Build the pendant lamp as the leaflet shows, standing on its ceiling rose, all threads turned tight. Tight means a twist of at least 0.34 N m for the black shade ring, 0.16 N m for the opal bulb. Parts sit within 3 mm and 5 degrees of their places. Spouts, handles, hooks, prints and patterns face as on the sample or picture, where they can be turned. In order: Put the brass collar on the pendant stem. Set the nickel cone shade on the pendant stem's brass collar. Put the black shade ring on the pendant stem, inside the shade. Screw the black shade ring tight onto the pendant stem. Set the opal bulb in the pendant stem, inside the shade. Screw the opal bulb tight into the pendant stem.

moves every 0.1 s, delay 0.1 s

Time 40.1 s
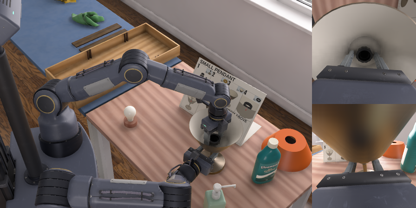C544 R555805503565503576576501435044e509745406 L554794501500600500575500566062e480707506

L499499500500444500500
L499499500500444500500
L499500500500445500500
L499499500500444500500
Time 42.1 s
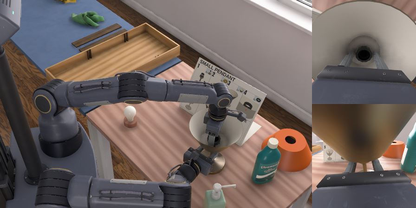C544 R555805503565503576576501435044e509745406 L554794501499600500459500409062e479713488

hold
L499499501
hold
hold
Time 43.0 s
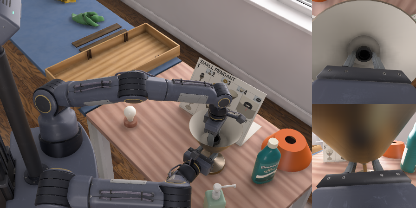C544 R555805503565503576576501435044e509745406 L554795501499600500441500419049e479713488

L499499500499558499500
L499499500499559500500e501498509
L498499500499559500500
L498499500499559500500
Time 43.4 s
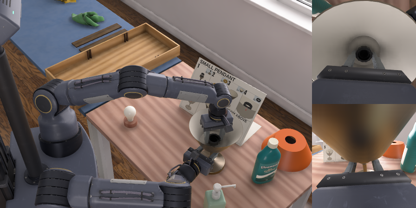C544 R555805503565503576576501435044e509745406 L554795501500600500401500488049e480711492

L498499500499559500500
L498499500499559500500
L498500499499559500500
L498500500499558500500
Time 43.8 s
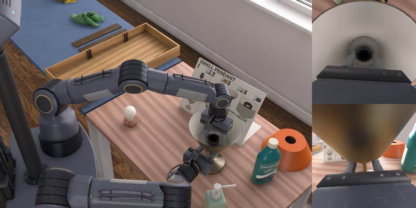C544 R555805503565503576576501435044e509745406 L554795501500600501425500566049e480709496

L497500500499558500500
L497500500499558501500e502502510
L497500500499558501500
L497500500499558501500
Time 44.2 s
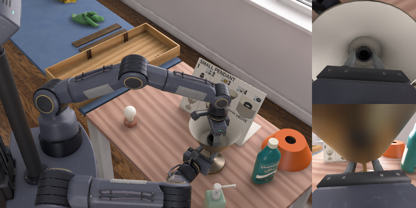C544 R555805503565503576576501435044e509745406 L554795501501600500509500600049e480708501

L497500500500558501500
L497500501500558501500
L497500501499559501500
L498500501500559501500
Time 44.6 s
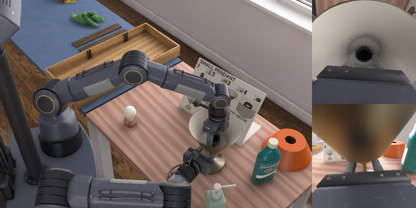C544 R555805503565503576576501435044e509745406 L554795501501600500573500569049e480707505

L498500501500559501500
L498500501500559501500
L498500501500559500500e502504509
L498500501500558500500
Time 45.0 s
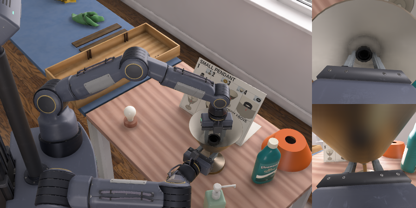C544 R555805503565503576576501435044e509745406 L554795501500600500600500492049e481708511

L498500501500558500500
L498500501500558500500
L498500501500558500500
L499500501500559500500
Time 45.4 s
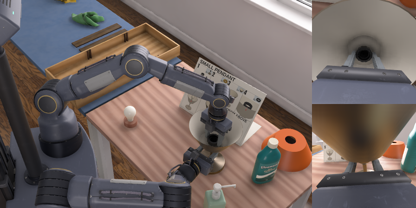C544 R555805503565503576576501435044e509745406 L554795501500600499562500422049e481708515

L499500500500556500500
L499500500500536500500
L499500500500514500500
hold
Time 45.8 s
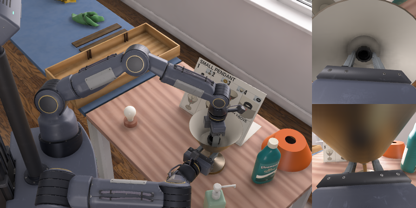C544 R555805503565503576576501435044e509745406 L554795501500600500504500400049e481710519

hold
L499500500500500500513
hold
hold
hold
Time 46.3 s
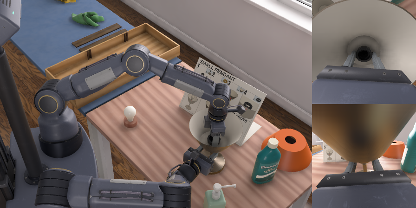C544 R555805503565503576576501435044e509745406 L554795501500600500503500400056e482710519

L499499500500496500500
L498498500500477500500
L498498500500456500500
L499498500501445500500
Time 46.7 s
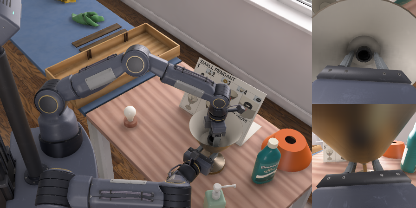C544 R555805503565503576576501435044e509745406 L553795501499600500516500401062e482710518

L499499499501442500500e500498485
L499500500500443500500
L499499500500442500500
L499499501500442500500
